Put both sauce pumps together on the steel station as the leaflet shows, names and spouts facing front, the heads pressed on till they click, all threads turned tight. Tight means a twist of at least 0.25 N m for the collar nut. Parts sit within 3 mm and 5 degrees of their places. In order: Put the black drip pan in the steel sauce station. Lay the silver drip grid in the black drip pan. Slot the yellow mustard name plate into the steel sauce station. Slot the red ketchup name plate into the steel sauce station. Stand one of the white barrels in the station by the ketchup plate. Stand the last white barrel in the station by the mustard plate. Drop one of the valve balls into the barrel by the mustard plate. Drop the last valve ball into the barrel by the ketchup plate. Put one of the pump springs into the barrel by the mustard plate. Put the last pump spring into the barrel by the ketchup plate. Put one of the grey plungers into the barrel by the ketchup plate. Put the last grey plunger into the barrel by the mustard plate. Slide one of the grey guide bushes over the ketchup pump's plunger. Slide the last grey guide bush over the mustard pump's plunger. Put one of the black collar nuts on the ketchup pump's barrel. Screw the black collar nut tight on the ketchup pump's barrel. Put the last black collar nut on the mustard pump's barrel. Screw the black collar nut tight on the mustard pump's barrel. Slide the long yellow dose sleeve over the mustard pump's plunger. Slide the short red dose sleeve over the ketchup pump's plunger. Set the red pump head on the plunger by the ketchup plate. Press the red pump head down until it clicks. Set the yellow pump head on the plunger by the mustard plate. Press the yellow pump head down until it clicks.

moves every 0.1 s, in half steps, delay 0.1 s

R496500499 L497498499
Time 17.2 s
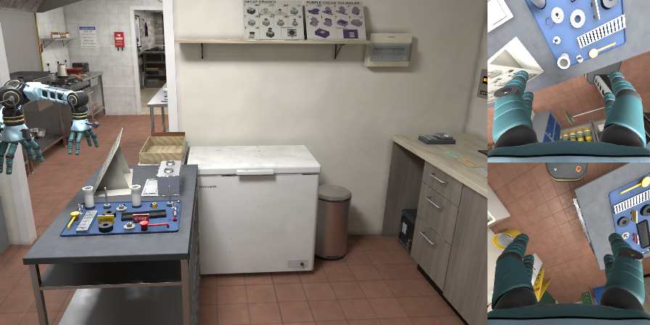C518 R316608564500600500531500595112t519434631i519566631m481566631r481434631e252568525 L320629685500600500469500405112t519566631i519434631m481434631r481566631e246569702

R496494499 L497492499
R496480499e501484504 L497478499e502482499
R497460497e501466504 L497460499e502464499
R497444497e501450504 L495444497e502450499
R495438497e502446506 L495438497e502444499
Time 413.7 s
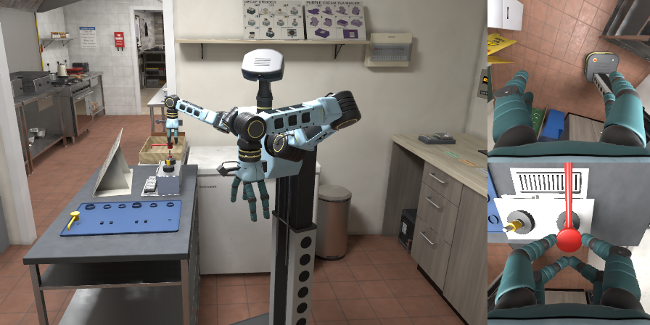C518 R405647776497600499489500599030t518477631i519524631m481506626r481494626e476615754 L505615499500600500458500591112t519566631i519434631m481434631r481566631e571556536

R500514500i498470487
R502514499t500518494i498470487
R504516499i498470487
R504514499i498470487
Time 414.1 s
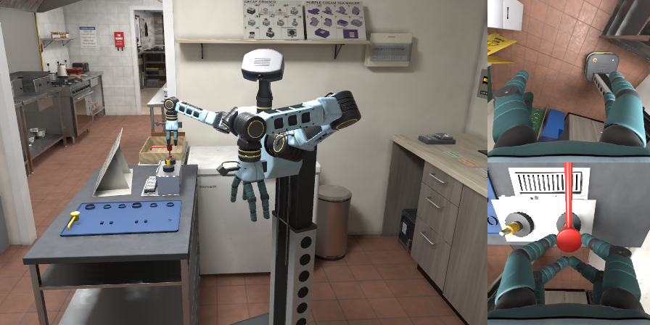C518 R404649776497600499489501599030t518477631i519524631m481506626r481494626e476615754 L505615499500600500458500591112t519566631i519434631m481434631r481566631e571556536

Ri497470487
Ri497470487
Ri497470488
Ri497470488
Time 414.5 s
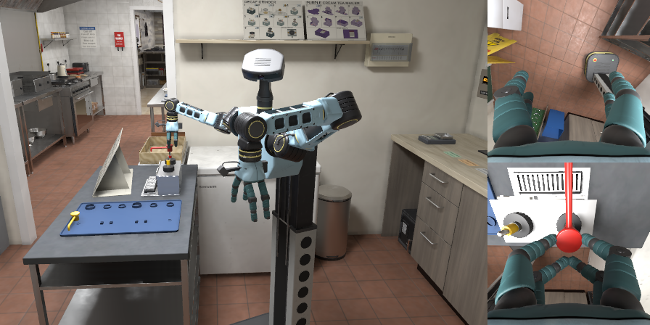C518 R404650776497600500489500599030t518477631i519524631m481506626r481494626e476616754 L505615499500600500458500591112t519566631i519434631m481434631r481566631e571556536

Ri497470487
Ri497471487
Ri497471487
Rt500513496i498477492m500494497r500506497
Rt500505499i499492498m500498499r500502499
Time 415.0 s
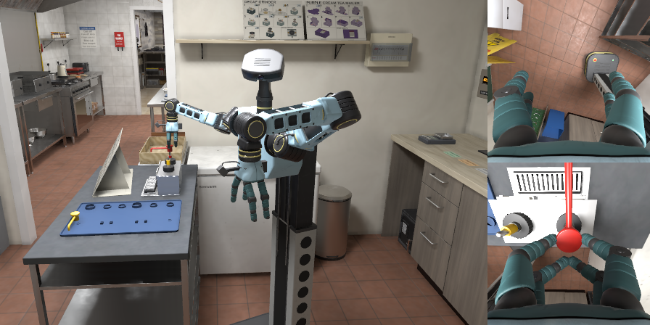C518 R404651776497600499489500599030t518477631i519524631m481506626r481494626e476616754 L505615499500600500458500591112t519566631i519434631m481434631r481566631e571556536

Rt500499500i500501500m500501500r500499500
Rt500497500i500503500m500503500r500497500
Rt500495500i500504500m500505500r500495500
Rt500488500i500511500m500520504r500481504
Rt500490500m500521504r500479504
Rt500496500i500505500m500519504r500481504
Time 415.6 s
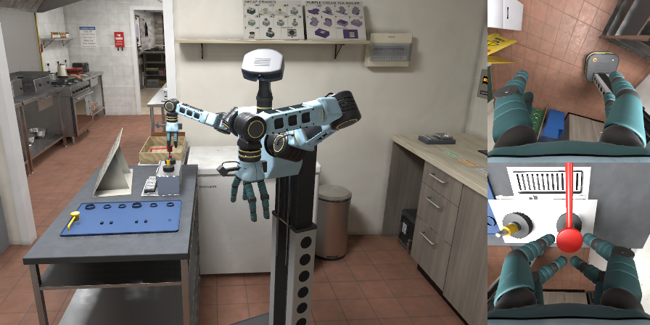C518 R404651776497600499489500599042t518471631i519530631m481512627r481487627e476616754 L505615499500600500458500591112t519566631i519434631m481434631r481566631e571556536

R502498499i500499500m500512502
Rr500494501
hold
Rr500498500
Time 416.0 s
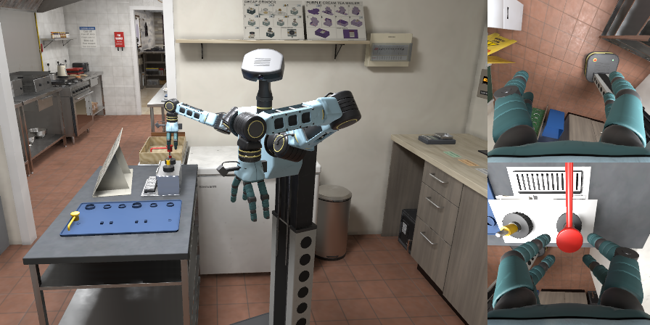C518 R404651776497600499489500599051t518467631i519534631m481531631r481469631e476616754 L505615499500600500458500591112t519566631i519434631m481434631r481566631e571556536

Rm500501500
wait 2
R504480501t500512500i500488499m500488500r500512500
R507464502
R507464502t500512500i500488500m500488500r500512500
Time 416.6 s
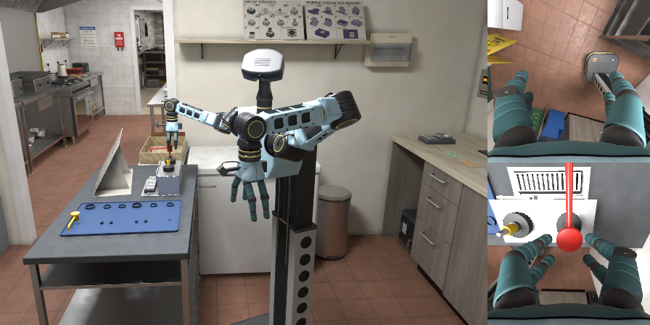C518 R404650776497600499489501599040t518472631i519528631m481528631r481472631e476616754 L505615499500600500458500591112t519566631i519434631m481434631r481566631e571556536

R504476501t500511500i500488500m500489500r500511500
Rt500507498i500489497m500489497r500511497
Rt500504500i500496500m500496500r500503500
Rt500506498i500490497m500490497r500509497
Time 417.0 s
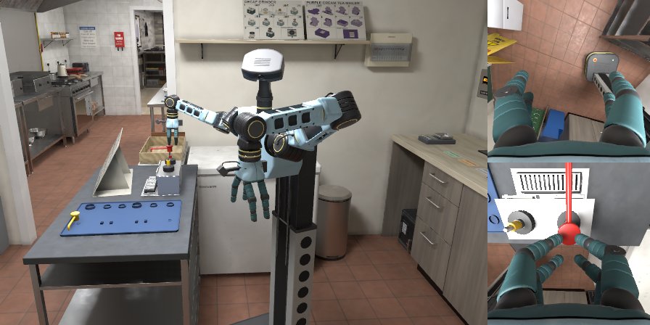C518 R405646776497600499489501599014t518485630i519515630m481515630r481485630e476615754 L505615499500600500458500591112t519566631i519434631m481434631r481566631e571556536

Rt500516493i500476488m500476488r500523489
R502500499t500504499i500494498m500494498r500506498
Rt500510495i500484492m500484492r500516492
R502502499t500494504i500510505m500509504r500492504
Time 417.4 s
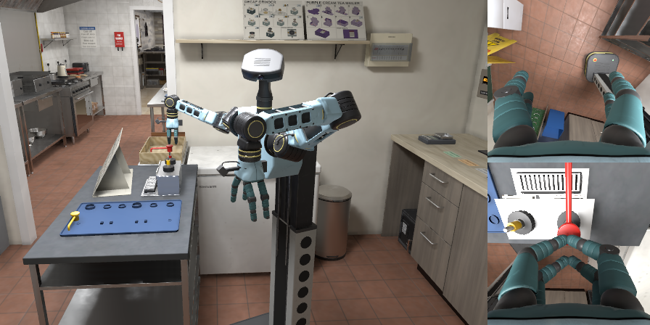C518 R405646776497600499489500599000t518492628i519505627m481506627r481493627e476615754 L505615499500600500458500591112t519566631i519434631m481434631r481566631e571556536

R503504501t500494503
R503506501
R503508501
R502510499
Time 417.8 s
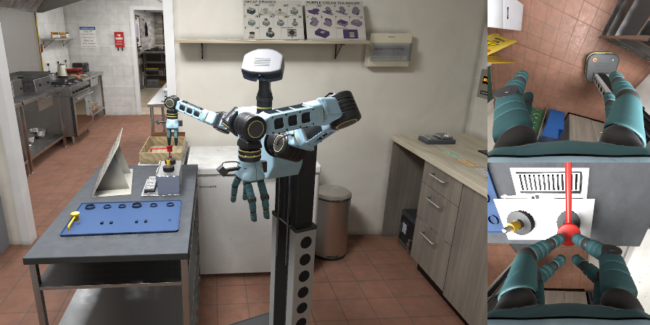C518 R405647776497600499489501599010t518487631i519513631m481513631r481487631e476615754 L505615499500600500458500591112t519566631i519434631m481434631r481566631e571556536

R504514499
R504518499
R502522499
hold
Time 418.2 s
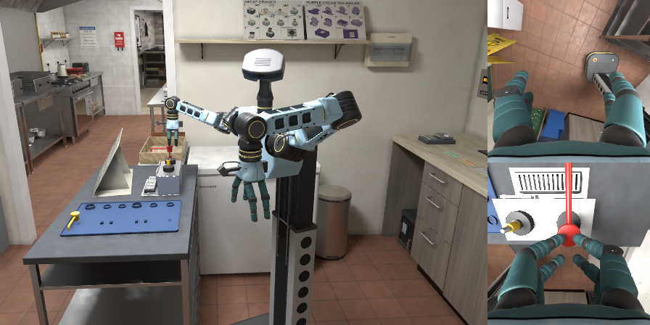C518 R405648776496600500489500599011t518487631i519514631m481514631r481486631e476616754 L505615499500600500458500591112t519566631i519434631m481434631r481566631e571556536

R501518502t500499501
R501510502
R501498502t500498501
R501494502
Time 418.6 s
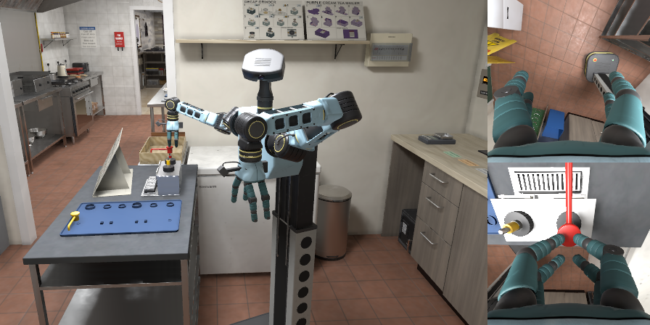C518 R405649776496600500489500599011t518487631i519514631m481514631r481486631e477616754 L505615499500600500458500591112t519566631i519434631m481434631r481566631e571556536

hold
hold
Rt500501500
hold
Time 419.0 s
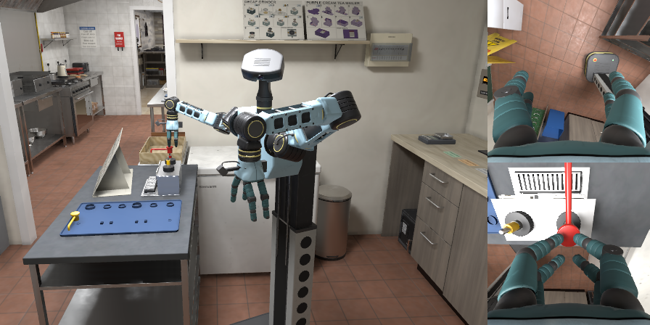C518 R405649776497600499489500599013t518485631i519514631m481514631r481486631e476616754 L505615499500600500458500591112t519566631i519434631m481434631r481566631e571556536

hold
R502476499500498500500t500494500i500505500m500506500r500494500
R502452499500494500500t500482500i500517500m500518500r500482500
R502426499500484500500t500482500i500518500m500518500r500482500
R502416499501476497500e478462503
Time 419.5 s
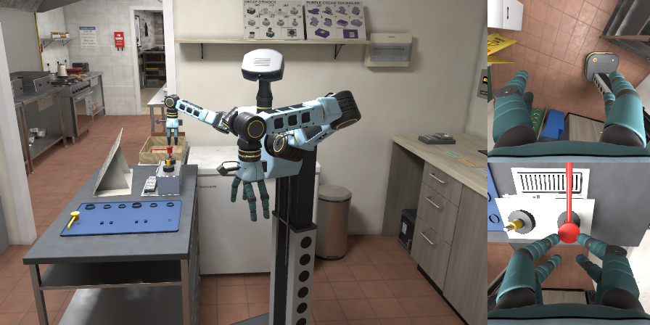C518 R405645776497600499488501599031t518476632i519523632m481523631r481477631e475615754 L505615499500600500458500591112t519566631i519434631m481434631r481566631e571556536

R503420501501470497500e480456504
R502432499501470497500e485450507
R502456499501478497500e493464504
Re495476504
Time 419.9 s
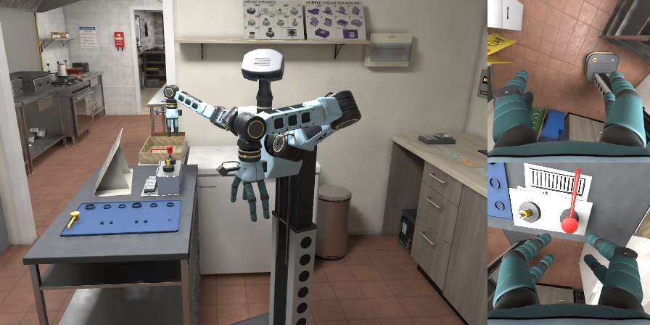C518 R405632776498600499472500596049t518467632i519533631m481533631r481467631e473609755 L505615499500600500458500591112t519566631i519434631m481434631r481566631e571556536

R502492499
hold
R502498499
hold
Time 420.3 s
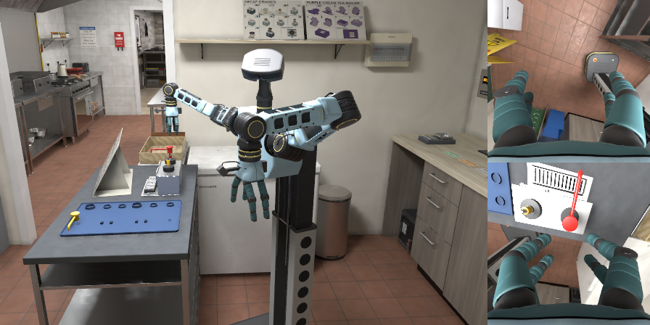C518 R405631776499600500469500595049t518467632i519533631m481533631r481467631e472606755 L505615499500600500458500591112t519566631i519434631m481434631r481566631e571556536

B500499503
B498497510
B496494521
B495490532
B494486543
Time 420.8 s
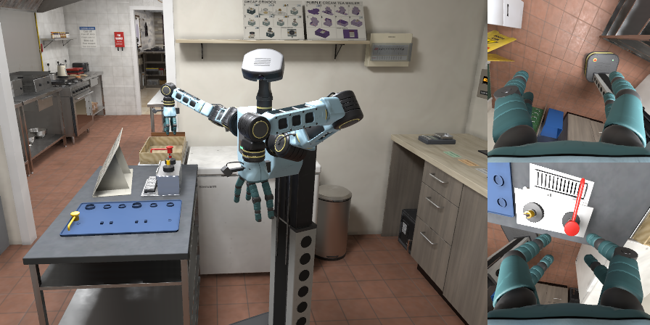C518 R401630773499600500466500594049t518467632i519533631m481533631r481467631e469606755 L509615499500600500455500589112t519566631i519434631m481434631r481566631e575556539

B492483552
B490481561
B490478568
B489476574
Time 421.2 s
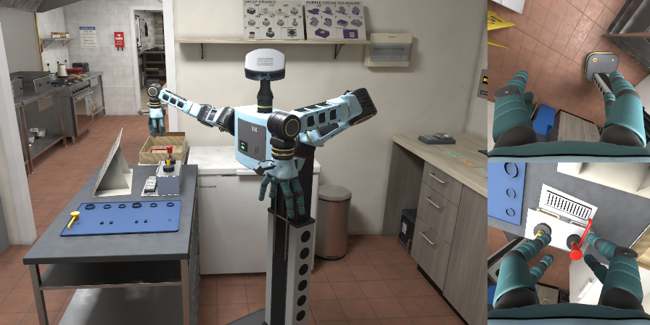C518 R383630761499600499453500588049t518467632i519533631m481533631r481467631e454606752 L530615505500600500443500582112t519566631i519434631m481434631r481566631e589556553

B489475578
B488474581
B488474582
B488474582
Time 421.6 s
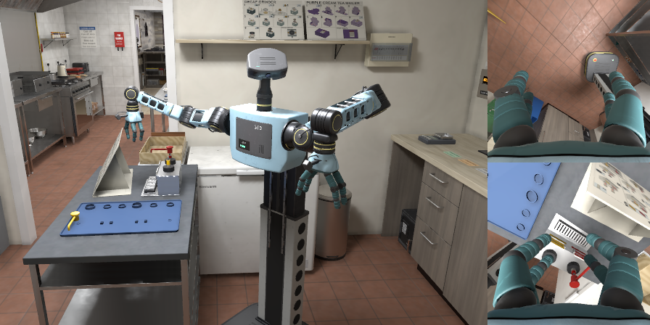C518 R361630736499600499435500576049t518467632i519533631m481533631r481467631e431606743 L561615519500600500426500567112t519566631i519434631m481434631r481566631e607556580

B489475579
B489476575
B490478570
B491480563
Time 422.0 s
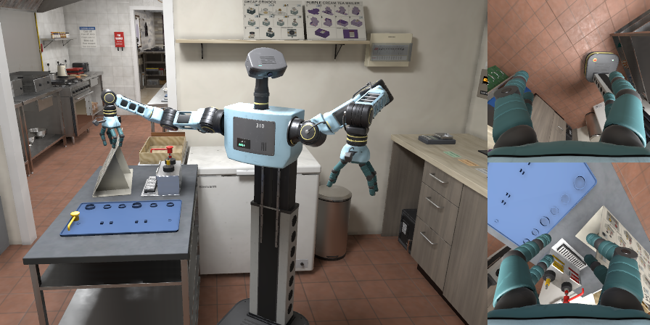C518 R344630706499600499419500559049t518467632i519533631m481533631r481467631e410606729 L588615541500600500412500548112t519566631i519434631m481434631r481566631e620556610

B492482554
B493485545
B494489535
B496493524
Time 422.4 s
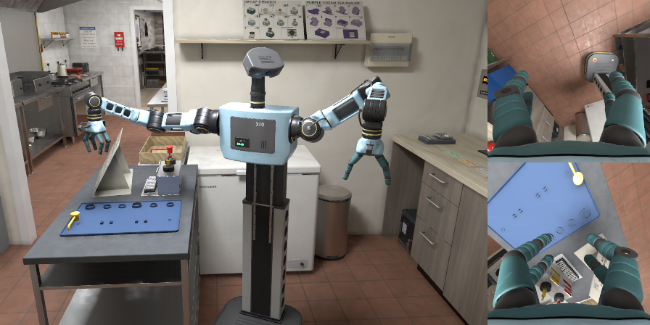C518 R335631682500600499411500545049t518467632i519533631m481533631r481467631e398606716 L603615560500600500406500533112t519566631i519434631m481434631r481566631e623556633

B498497512
B499499504
B500500502
B500499503
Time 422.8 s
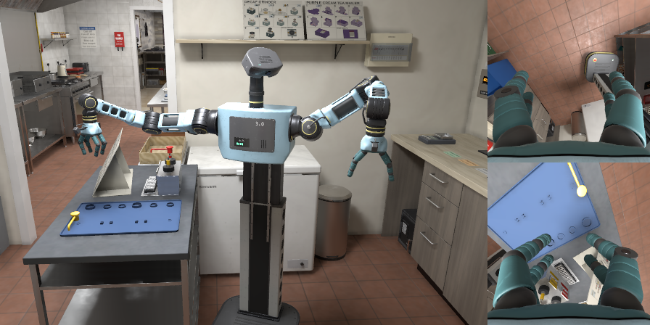C518 R334631676500600499409500540049t518467632i519533631m481533631r481467631e395606712 L607615565500600500404500529112t519566631i519434631m481434631r481566631e624556640

B499498504
B498498506
B499498508
B499497509
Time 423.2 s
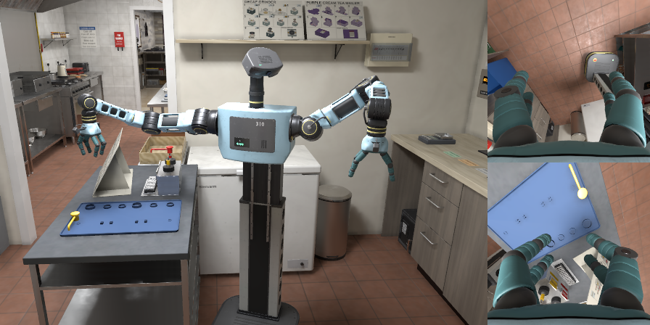C518 R334631674500600499408500539049t518467632i519533631m481533631r481467631e394606711 L608615567500600500404500528112t519566631i519434631m481434631r481566631e624556642

B498496510
B498496512
B498496513
B498496514
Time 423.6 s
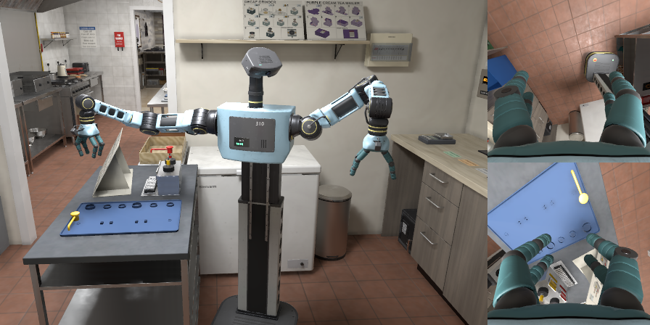C518 R333630669500600499407500537049t518467632i519533631m481533631r481467631e392606708 L611615571500600500403500525112t519566631i519434631m481434631r481566631e624556646

B497496515
B497495516
B497494517
B497494518
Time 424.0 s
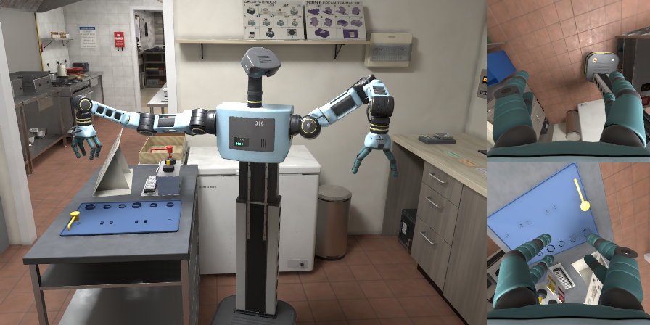C518 R332630663500600499405500533049t518467632i519533631m481533631r481467631e389606704 L614615576500600500402500521112t519566631i519434631m481434631r481566631e624556652

B497495518
B497495518
B497494518
B497494518
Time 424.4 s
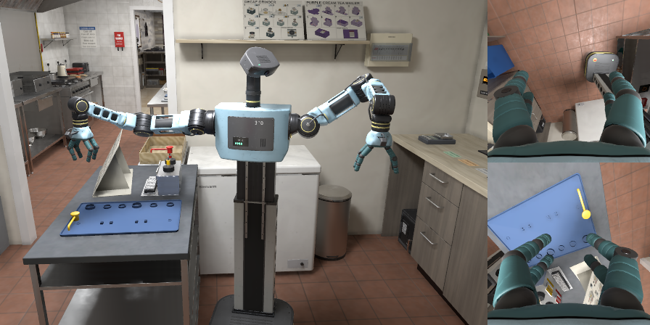C518 R332631655500600499404500528049t518467632i519533631m481533631r481467631e387606699 L617615583500600500401500515112t519566631i519434631m481434631r481566631e624556659

B497494518
B497495518
B497495518
B498495517
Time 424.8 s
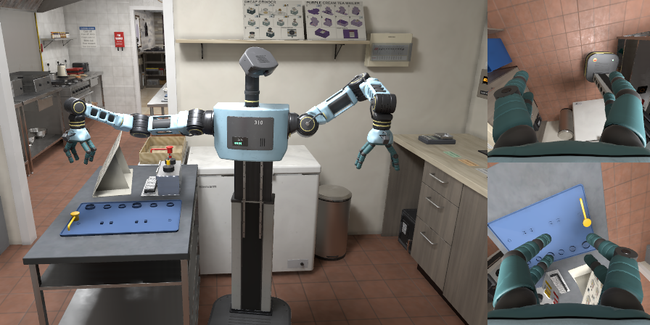C518 R331631647500600499403500522049t518467632i519533631m481533631r481467631e384606694 L620615591500600500401500510112t519566631i519434631m481434631r481566631e623556667

B498494517
B497495516
B497495515
B498496514
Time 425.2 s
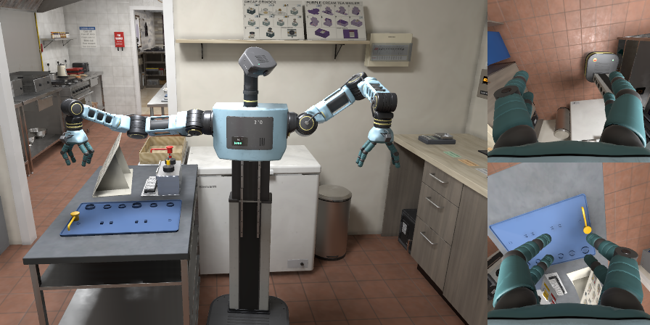C518 R332630639500600499402500518049t518467632i519533631m481533631r481467631e382606689 L623615597500600500400500505112t519566631i519434631m481434631r481566631e622556674

B498496513
B498497511
B498497510
B499497509
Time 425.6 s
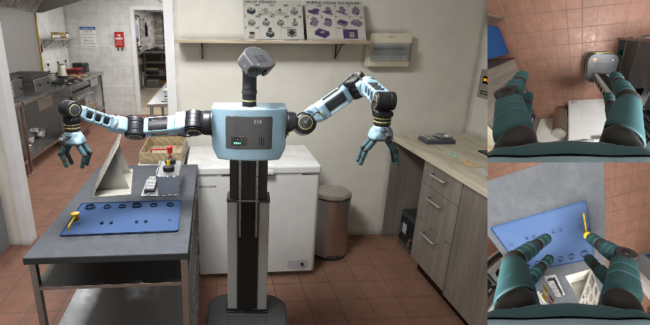C518 R332630634500600499401500514049t518467632i519533631m481533631r481467631e380606686 L625615603500600500400500501112t519566631i519434631m481434631r481566631e621556679

B499497507
L501500502 B499498506
B499499504
B500499503
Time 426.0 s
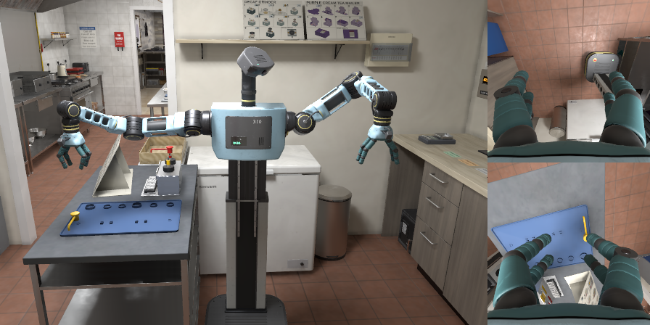C518 R332631631500600499401500512049t518467632i519533631m481533631r481467631e379606683 L626615606500600500400500499112t519566631i519434631m481434631r481566631e620556682

hold
hold
hold
hold
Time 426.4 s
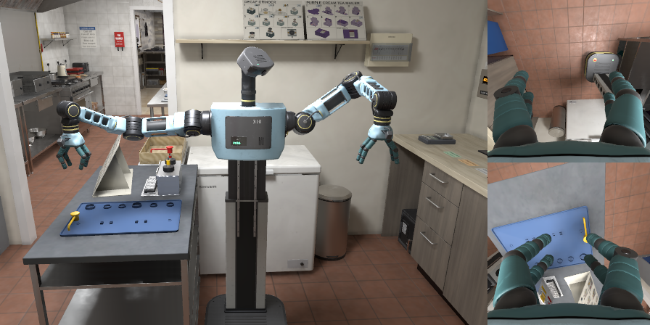C518 R332630630500600499401500511049t518467632i519533631m481533631r481467631e379606683 L626615607500600500400500499112t519566631i519434631m481434631r481566631e620556683

hold
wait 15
R493522517500498500500
R483548533500494500500
R472576551500492500500
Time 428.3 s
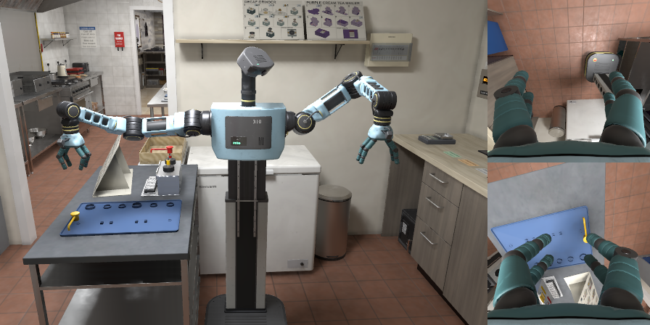C518 R332632631500600499401500511049t518467632i519533631m481533631r481467631e379606683 L626615607500600500400500499112t519566631i519434631m481434631r481566631e620556683

R466592559500490500500
R463600567500488500500
R463602567501488502500
R463602569501488502500
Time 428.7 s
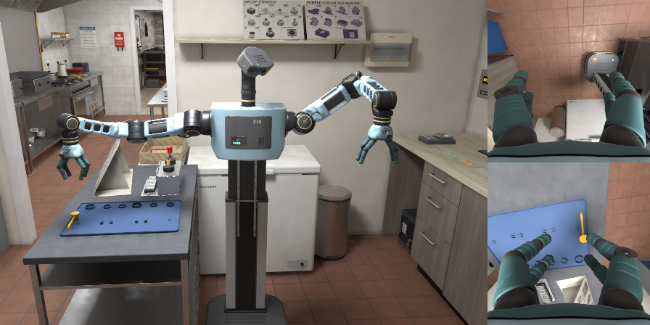C518 R326647640501600499400501505049t518467632i519533631m481533631r481467631e381611688 L626615607500600500400500499112t519566631i519434631m481434631r481566631e620556683

R463602567501488502500
R463604567501488502500
R463604567501488502500
R463604567501488502500
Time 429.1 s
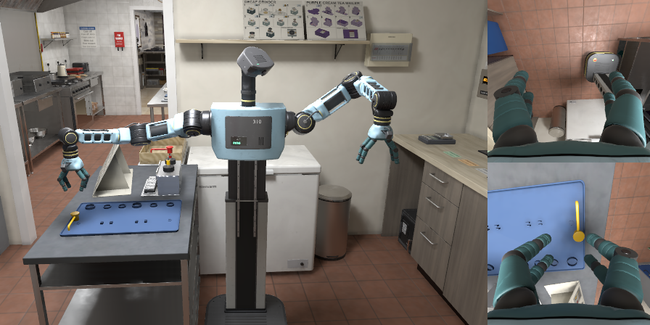C518 R320664650500600500400500498050t518467632i519533631m481533631r481467631e383615692 L626615607500600500400500499112t519566631i519434631m481434631r481566631e620556683

R464600566501488502500
R468588557501490502500
R473572548501492502500
R483546531
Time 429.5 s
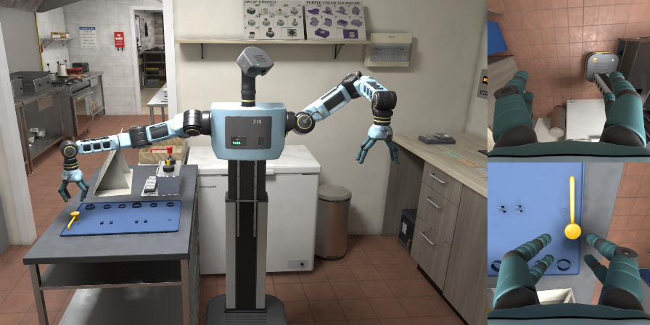C518 R314680660501600500400501492050t518467632i519533631m481533631r481467631e384618691 L626615607500600500400500499112t519566631i519434631m481434631r481566631e620556683

hold
hold
hold
hold
hold
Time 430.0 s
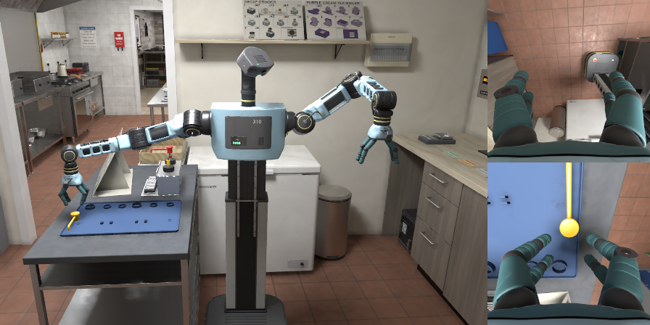C518 R313685663500600500400500490050t518467632i519533631m481533631r481467631e384619689 L626615607500600500400500499112t519566631i519434631m481434631r481566631e620556683

hold
R500520500
R500542500
R500558500
R500558500
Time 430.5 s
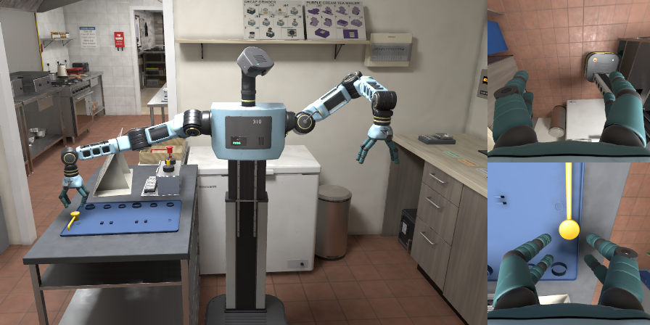C518 R312688663500600500400500490050t518467632i519533631m481533631r481467631e384620688 L626615607500600500400500499112t519566631i519434631m481434631r481566631e620556683

R501546502
R501534502
hold
R503508501
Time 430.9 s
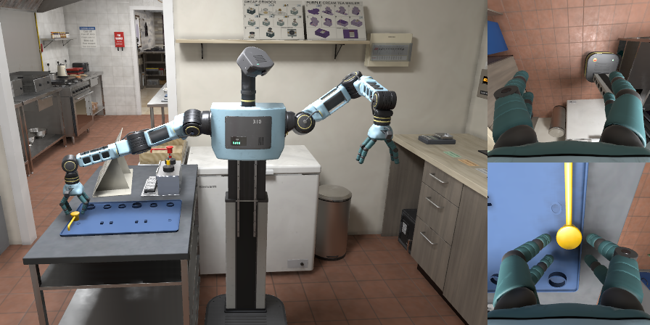C518 R312696663500600500400500490050t518467632i519533631m481533631r481467631e384622684 L626615607500600500400500499112t519566631i519434631m481434631r481566631e620556683

hold
hold
hold
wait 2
Rt500512500i500488500m500488500r500512500
